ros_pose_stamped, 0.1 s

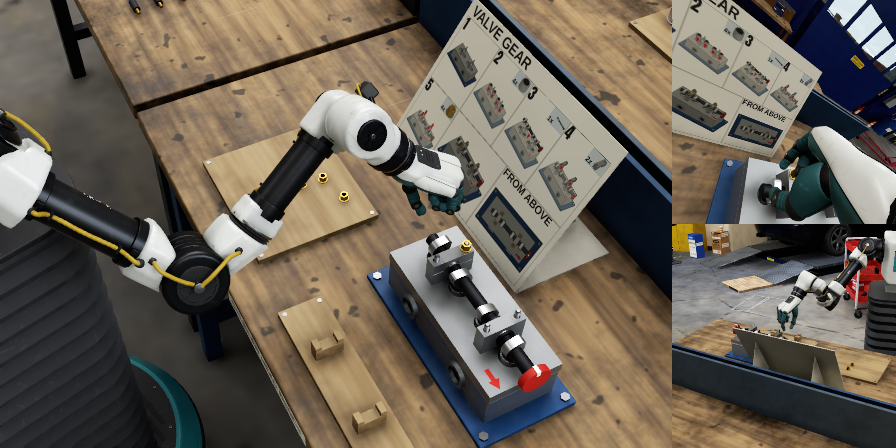R 546 -482 171, 6 -6 -100, 81 -59 8, 14, tips 15 26 124, 15 67 125, 7 43 74, -10 41 66, -21 39 59. Base. Camera -161 -1059 1197, 43 48 -76, 75 -66 0
pose: {position: {x: 0.5460, y: -0.4815, z: 0.1713}, orientation: {x: 0.891, y: 0.453, z: 0.011, w: 0.039}}
gripper: {position: 0.0137}
thumb: {thumb_x: 0.0148, thumb_y: 0.0263, thumb_z: 0.1241}
index: {index_x: 0.0151, index_y: 0.0669, index_z: 0.1251}
middle: {middle_x: 0.0067, middle_y: 0.0431, middle_z: 0.0740}
ring: {ring_x: -0.0099, ring_y: 0.0408, ring_z: 0.0662}
little: {little_x: -0.0215, little_y: 0.0387, little_z: 0.0592}
base: {forward: 0.0000, left: 0.0000, turn_left: 0.000}

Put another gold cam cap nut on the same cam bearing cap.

pose: {position: {x: 0.5418, y: -0.4419, z: 0.1693}, orientation: {x: 0.846, y: 0.533, z: 0.012, w: 0.029}}
gripper: {position: 0.0136}
thumb: {thumb_x: 0.0145, thumb_y: 0.0269, thumb_z: 0.1240}
index: {index_x: 0.0149, index_y: 0.0669, index_z: 0.1251}
middle: {middle_x: 0.0066, middle_y: 0.0436, middle_z: 0.0733}
ring: {ring_x: -0.0100, ring_y: 0.0408, ring_z: 0.0657}
little: {little_x: -0.0206, little_y: 0.0388, little_z: 0.0589}
base: {forward: -0.0001, left: -0.0002, turn_left: 0.000}
